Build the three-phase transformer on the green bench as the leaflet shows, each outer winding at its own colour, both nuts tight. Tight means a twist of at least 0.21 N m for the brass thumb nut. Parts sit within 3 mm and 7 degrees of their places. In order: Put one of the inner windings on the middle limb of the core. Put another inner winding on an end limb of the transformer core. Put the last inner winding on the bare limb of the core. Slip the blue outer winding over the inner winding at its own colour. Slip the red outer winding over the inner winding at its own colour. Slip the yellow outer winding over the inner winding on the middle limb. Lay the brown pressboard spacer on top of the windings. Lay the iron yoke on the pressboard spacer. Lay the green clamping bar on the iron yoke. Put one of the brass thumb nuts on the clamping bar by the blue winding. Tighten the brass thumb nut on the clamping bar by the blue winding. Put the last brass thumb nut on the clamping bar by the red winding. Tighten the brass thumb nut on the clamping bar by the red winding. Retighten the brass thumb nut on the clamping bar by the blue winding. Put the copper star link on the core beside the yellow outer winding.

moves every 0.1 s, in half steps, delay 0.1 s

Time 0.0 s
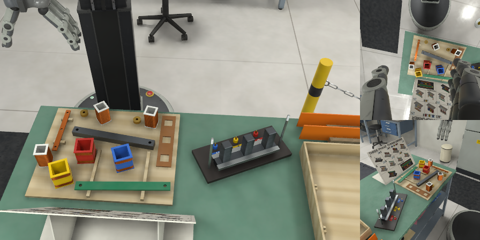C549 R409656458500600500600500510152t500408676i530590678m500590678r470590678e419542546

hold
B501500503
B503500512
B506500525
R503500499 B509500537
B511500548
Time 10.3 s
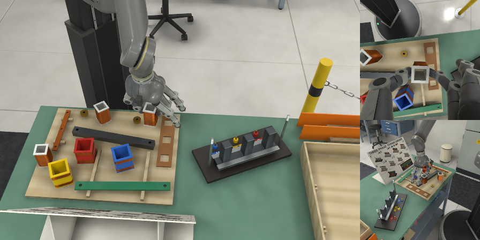C549 R482713451505598519597499476033t500471675i530596676m500527677r470594676e464564492

R566426477499524502500e526476537
R576446476502532501500
R580462474500534500500
R580478474499534502500
R579488476499534502500
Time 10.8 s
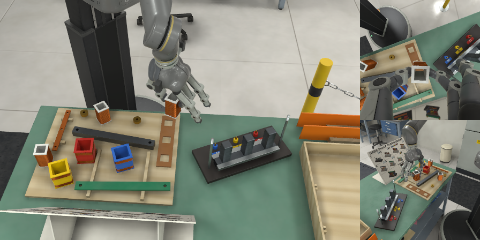C549 R502700444509598517586501450033t500471675i530596676m500527677r470594676e473562498

R576492476498534499500
R573494477498534499500
R571494476498534499500
R574494475499534497500
R576494476499534497500
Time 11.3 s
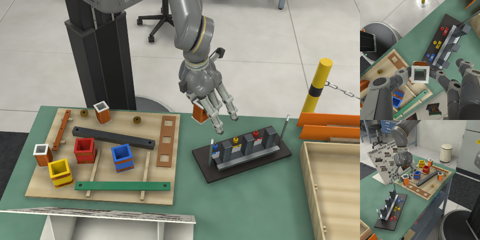C549 R521698438513598513568500426033t500471675i530596676m500527677r470594676e481566498

R579494476499532497500
R583496472499532497500
R587500469499532497500
R585504473499526497500
R575510478501518498500
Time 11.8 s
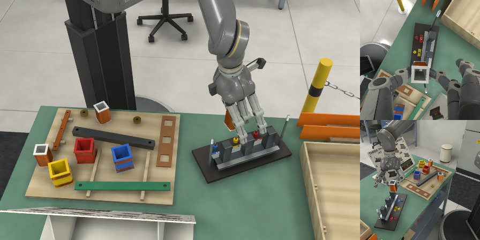C549 R544698430518598509542500409033t500471675i530596676m500527677r470594676e492574497

R555520483499510497500
R533528488
R513526494
R503516499
R499506502
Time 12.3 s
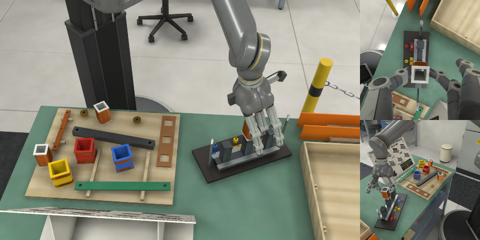C549 R555705427519598508536500407033t500471675i530596676m500527677r470594676e500584494

hold
hold
R498498499
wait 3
R499500502
hold
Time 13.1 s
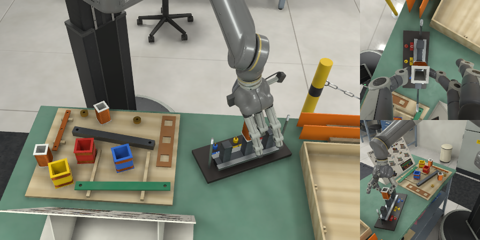C549 R555705427520598507536500407033t500471675i530596676m500527677r470594676e499584494

hold
hold
R501504503498500499500
R500508504498500496500
R500510504
R499508502
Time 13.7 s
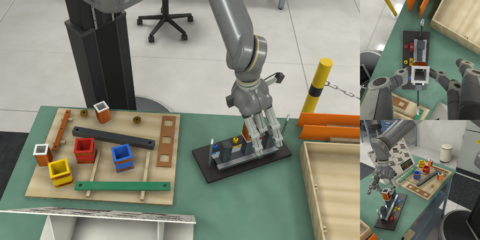C549 R555707428521598506536498407033t500471675i530596676m500527677r470594676e499584493

R498510499
R498512499
R500520500
R500530500
R500542500
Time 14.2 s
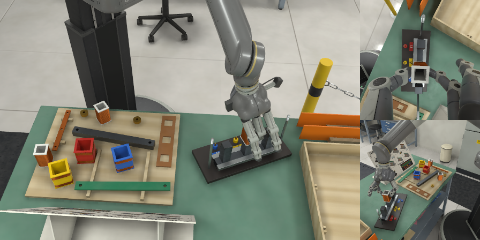C549 R555712427521598506536498407033t500471675i530596676m500527677r470594676e500586492

R499550502
R499550502
R500544500
R500530500
R499518502
